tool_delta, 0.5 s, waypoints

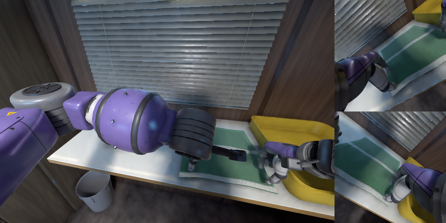R 285 330 222, 0 100 2, 19 -2 98, 20, tips 15 23 125, 15 71 126, 7 44 74, -10 40 66. L 76 329 262, 0 100 1, -19 1 -98, 20, tips 15 -22 125, 15 -71 125, 7 -44 74, -10 -40 66. Base. Head 12 30. Camera 1229, 0 50 87, 100 0 0

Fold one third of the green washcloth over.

R500501534499500500501t500500500i500500500m500500499r500500500 L502499535501500500500t500500500i500500500m500500499r500500499
